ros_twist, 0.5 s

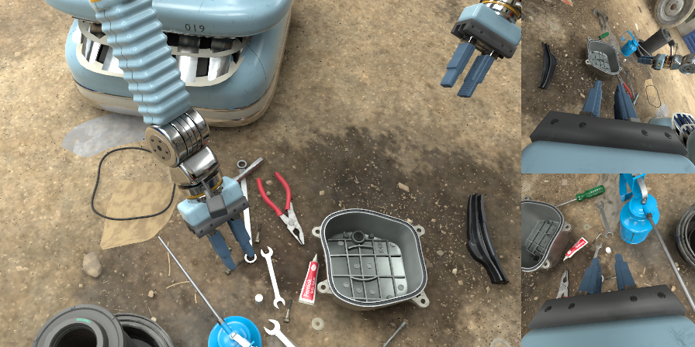R 572 240 108, 43 46 -78, 73 -68 0, 27. L 266 560 250, 76 -33 -55, -9 -90 42, 26. Camera 880 337 844, -54 -10 -84, -18 98 0

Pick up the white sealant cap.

right_twist: {linear: {x: 0.027, y: 0.037, z: -0.057}, angular: {x: -0.01, y: 0.02, z: -0.05}}
right_gripper: {position: 0.027}
left_twist: {linear: {x: 0.000, y: 0.000, z: 0.000}, angular: {x: 0.00, y: 0.00, z: 0.00}}
left_gripper: {position: 0.026}
